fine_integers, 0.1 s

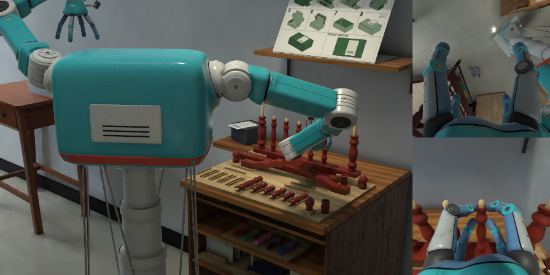R 425 -578 165, 82 -58 -1, -42 -58 -70, 28, tips 0 -20 123, 21 0 123, 0 21 122, -21 0 122. L 439 312 505, 0 0 -100, 0 -100 0, 126, tips 0 73 123, 73 0 123, 0 -73 123, -73 0 123. Base. Camera -1501 -368 746, 95 11 -30, 11 -99 -1
42488,-57786,16537,-16519,13845,-21255,2752,0,-1976,12320,2099,0,12324,0,2116,12201,-2051,0,12244,43894,31199,50463,31399,-11,-35,12610,0,7268,12314,7277,0,12309,0,-7278,12309,-7278,0,12309,0,0,0

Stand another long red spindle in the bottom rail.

42487,-57800,16479,-16530,13859,-21241,3288,0,-2329,12318,2443,0,12321,0,2462,12199,-2399,0,12242,43918,31184,50463,31401,-11,-45,12610,0,7273,12311,7281,0,12308,0,-7279,12308,-7280,0,12308,0,-2,-5
